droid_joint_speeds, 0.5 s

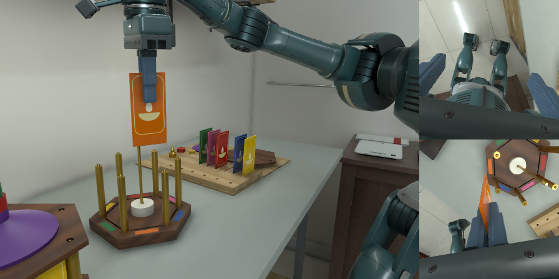R joints 109 26 -92 50 -82 107 27, 589 -245 285, 0 -2 -100, -3 -100 2, 2. L joints 154 11 -113 77 -29 101 -121, 352 26 451, 0 0 -100, 0 -100 0, 110. Torso joints 378. Base. Camera 750 254 345, -47 -84 -26, -87 49 1

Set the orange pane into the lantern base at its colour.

[-0.30, 0.01, -0.05, 0.05, -0.07, -0.31, 0.25, 1.00, 0.00, 0.01, 0.00, 0.00, 0.00, 0.00, 0.00, 0.00, 0.000, 0.000, 0.000, 0.000]
